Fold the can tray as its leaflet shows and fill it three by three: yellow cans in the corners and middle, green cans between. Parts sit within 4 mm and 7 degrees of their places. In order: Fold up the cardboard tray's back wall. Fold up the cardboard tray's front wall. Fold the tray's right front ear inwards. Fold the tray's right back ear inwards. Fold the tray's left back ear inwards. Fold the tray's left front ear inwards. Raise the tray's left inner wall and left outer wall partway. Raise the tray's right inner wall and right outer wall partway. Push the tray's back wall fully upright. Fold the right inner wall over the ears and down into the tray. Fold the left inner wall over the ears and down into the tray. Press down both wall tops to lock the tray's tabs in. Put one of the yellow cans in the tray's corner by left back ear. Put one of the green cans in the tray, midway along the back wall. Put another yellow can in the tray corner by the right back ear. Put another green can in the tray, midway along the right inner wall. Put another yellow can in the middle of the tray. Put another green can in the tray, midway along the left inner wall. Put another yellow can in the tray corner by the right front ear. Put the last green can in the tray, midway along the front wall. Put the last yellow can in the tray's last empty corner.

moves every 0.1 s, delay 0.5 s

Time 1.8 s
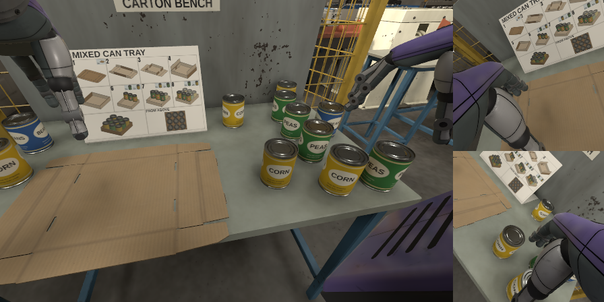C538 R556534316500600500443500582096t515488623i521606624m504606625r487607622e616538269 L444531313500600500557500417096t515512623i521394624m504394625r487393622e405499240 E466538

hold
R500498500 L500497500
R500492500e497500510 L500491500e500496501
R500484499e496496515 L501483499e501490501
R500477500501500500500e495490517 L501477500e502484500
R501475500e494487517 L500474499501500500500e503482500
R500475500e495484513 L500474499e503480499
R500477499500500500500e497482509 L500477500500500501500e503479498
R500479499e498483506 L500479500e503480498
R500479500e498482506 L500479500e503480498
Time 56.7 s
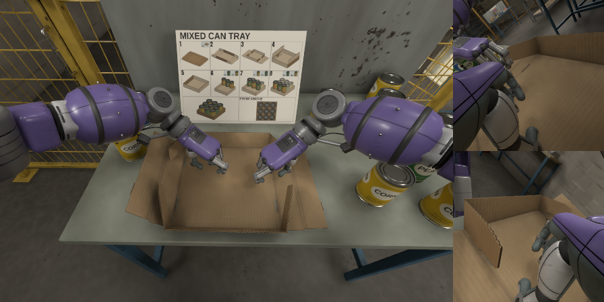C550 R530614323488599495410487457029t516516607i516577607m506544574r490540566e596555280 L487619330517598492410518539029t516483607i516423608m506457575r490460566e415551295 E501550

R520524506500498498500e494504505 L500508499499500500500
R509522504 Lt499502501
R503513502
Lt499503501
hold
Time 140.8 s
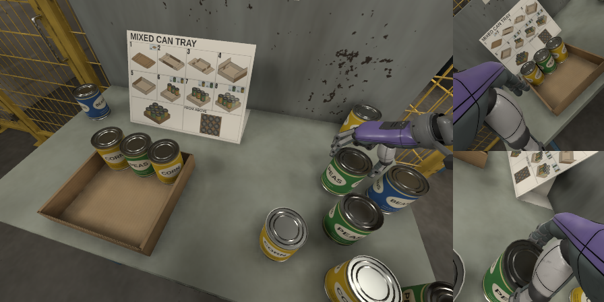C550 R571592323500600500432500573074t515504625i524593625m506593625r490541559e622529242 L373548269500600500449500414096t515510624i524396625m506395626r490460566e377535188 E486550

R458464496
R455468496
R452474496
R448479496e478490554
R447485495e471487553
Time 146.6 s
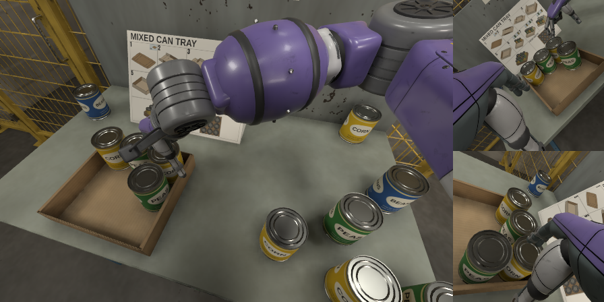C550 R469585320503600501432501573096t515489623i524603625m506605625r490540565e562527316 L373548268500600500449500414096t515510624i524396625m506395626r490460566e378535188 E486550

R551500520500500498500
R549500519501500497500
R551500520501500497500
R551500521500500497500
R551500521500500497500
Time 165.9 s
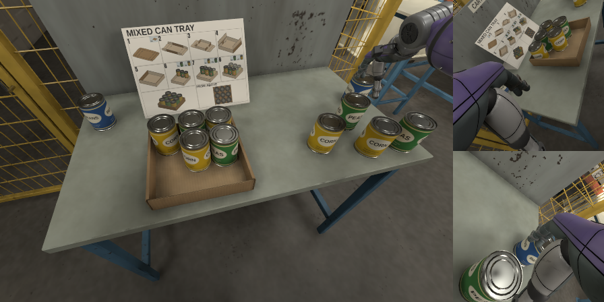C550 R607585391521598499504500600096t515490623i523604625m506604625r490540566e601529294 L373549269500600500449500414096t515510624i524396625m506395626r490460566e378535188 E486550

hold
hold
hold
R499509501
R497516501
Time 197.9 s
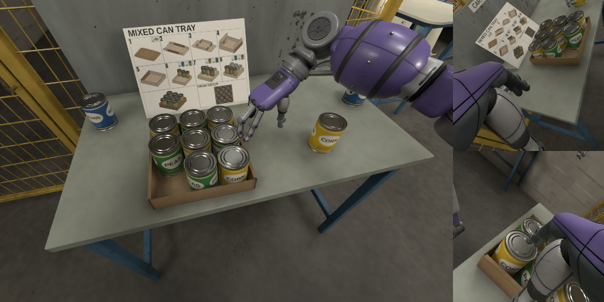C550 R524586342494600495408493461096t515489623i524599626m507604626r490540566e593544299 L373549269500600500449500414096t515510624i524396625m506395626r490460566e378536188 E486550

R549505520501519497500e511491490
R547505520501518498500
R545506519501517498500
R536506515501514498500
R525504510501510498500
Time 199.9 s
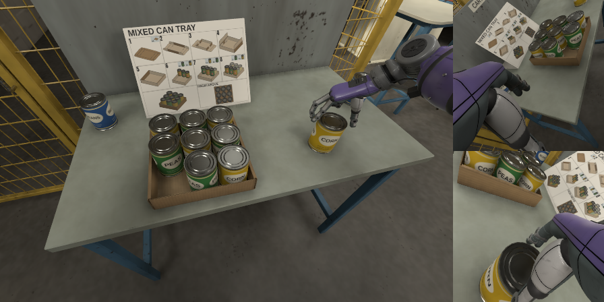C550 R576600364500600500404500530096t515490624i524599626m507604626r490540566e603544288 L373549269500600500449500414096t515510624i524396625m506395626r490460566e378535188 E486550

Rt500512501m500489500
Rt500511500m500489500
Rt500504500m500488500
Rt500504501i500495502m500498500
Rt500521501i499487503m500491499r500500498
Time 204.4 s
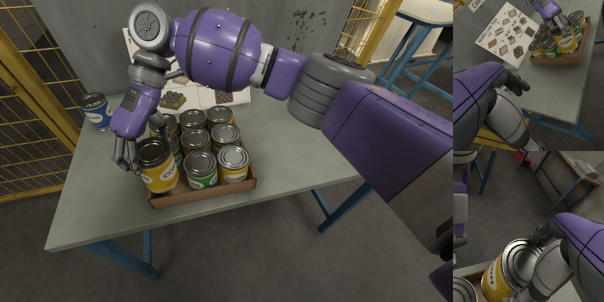C550 R456581317500600500447500415075t515503625i524594627m506593626r490543556e534544316 L373549269500600500449500414096t515510624i524396625m506395626r490460566e378535188 E486550

R503503504t503539495
R506509508
R506516507
R503520503
R501523501
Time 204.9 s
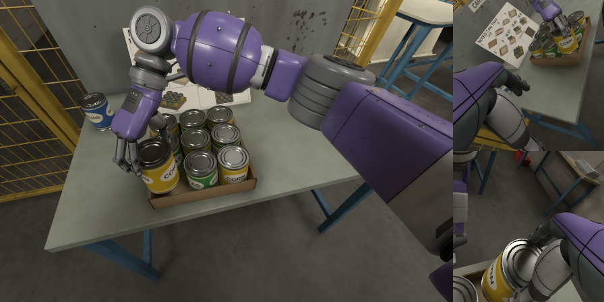C550 R456581317500600500447500415075t515503625i524594627m506593626r490543556e534544316 L373549269500600500449500414096t515510624i524396625m506395626r490460566e378535188 E486550

R500523500
R500520499
R500516499
R500510500
R500506500
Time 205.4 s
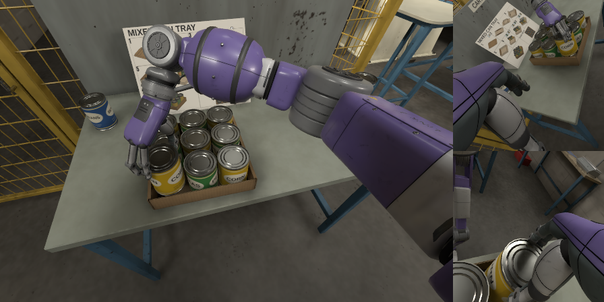C550 R459591320500600500447500415075t516503625i524594627m506593626r490543556e535549315 L373549269500600500449500414096t515510624i524396625m506395626r490460566e378535188 E486550

R500502500
hold
hold
R500501500t500520500i499493501m500489499
R500500500t500499500i500499500m500499500
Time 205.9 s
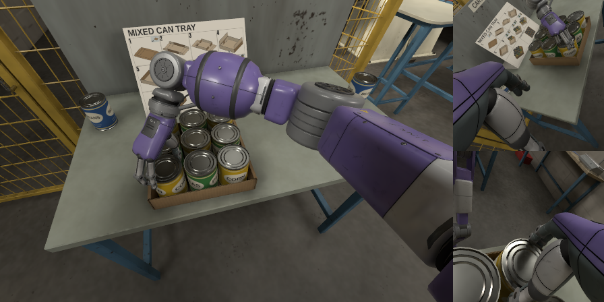C550 R458600320500600500447500415075t516503625i524594627m506593626r490543556e535553313 L373549269500600500449500414096t515510624i524396625m506395626r490460566e378535188 E486550

R501499500i500501500m500501500
R501496500t500499500i500502500m500502500e502495502
R502487501t500499500m500502500e504490503
R505477502t500498500i500502500m500502500
R514467504t500492499i500505499m500509500r500498504
R524461507t500492499i500506498m500509500r500499505
R530462510t500493499i500505498m500506499r500499505
R534466512r500499505
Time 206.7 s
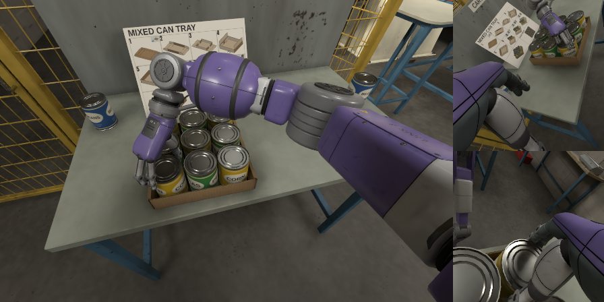C550 R459599320500600500447500415081t516500625i524597627m506595626r490543556e535551314 L373549269500600500449500414096t515510624i524396625m506395626r490460566e378535188 E486550

R537470512i500503499r500499504e528483502
R539472513r500499503
R543477514m500499500r500499502
R545483514
R545489515i500503499
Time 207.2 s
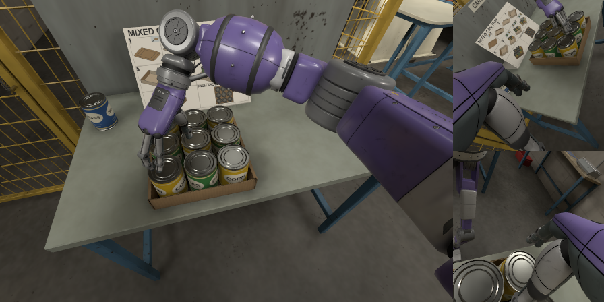C550 R470580324500600500447500415096t515490624i524600626m506605625r490542561e546543317 L373549269500600500449500414096t515510624i524396625m506395626r490460566e378536188 E486550

R546494516e528494493
R547498515e528495492
R548499516e526497491
R548501516e524494491
R547500515e523489491
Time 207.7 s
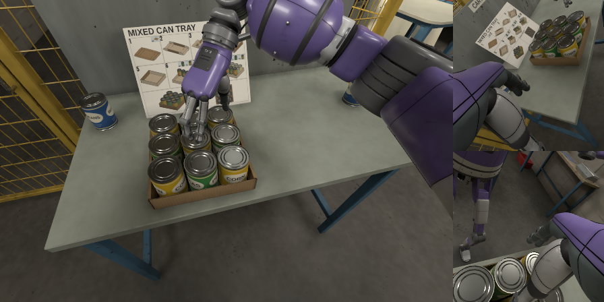C550 R493568331499600500447500415096t515490624i524601626m506604625r490540566e563538315 L373549269500600500449500414096t515510624i524396625m506395626r490460566e378535188 E486550

R547500515e521487491
R543500514e516488492
R536500512e511491494
R526500509e507494496
R513500505e503497498
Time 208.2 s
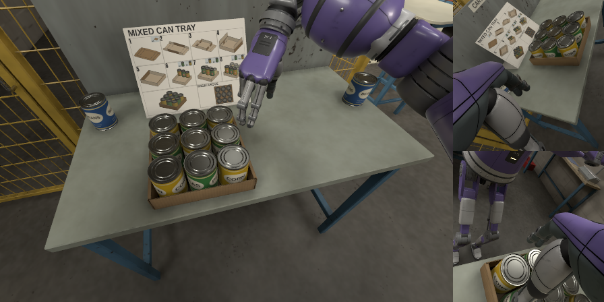C550 R519567340499600500447499415096t515490624i523602626m506604625r490540566e577534310 L373549269500600500449500414096t515510624i524396625m506395626r490460566e378536188 E486550

Re501498499
R500500500
hold
hold
hold
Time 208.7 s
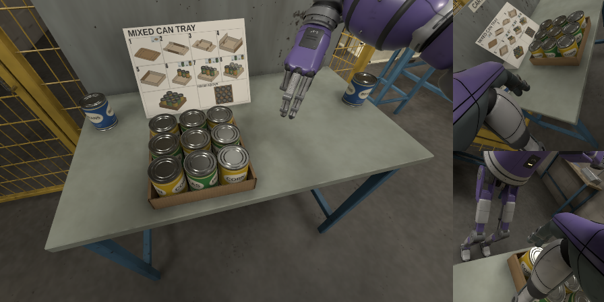C550 R538567346499600499447499415096t515490624i523602626m506604625r490540566e583530307 L373549269500600500449500414096t515510624i524396625m506395626r490460566e377535188 E486550

hold
hold
hold
hold
hold
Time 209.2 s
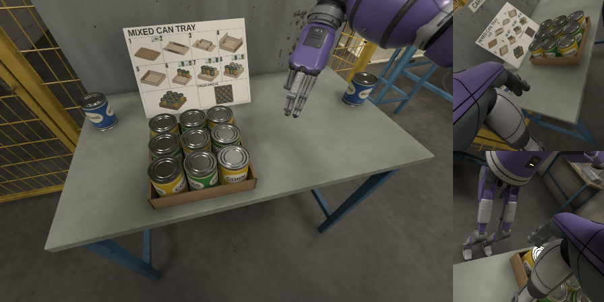C550 R539567346500600500447500415096t515490624i523602626m506604625r490540566e583530307 L373549269500600500449500414096t515510624i524396625m506395626r490460566e378535188 E486550

hold
hold
hold
hold
hold
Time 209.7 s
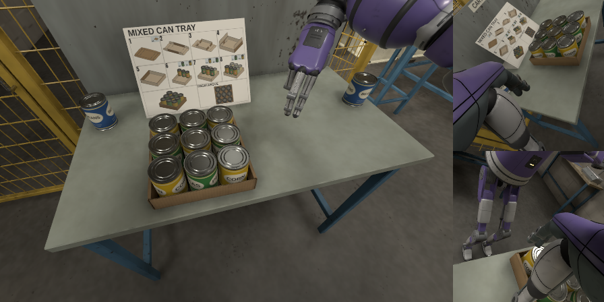C550 R539567346500600500447500415096t515490624i523602626m506604625r490540566e583530307 L373549269500600500449500414096t515510624i524396625m506395626r490460566e378535188 E486550

done
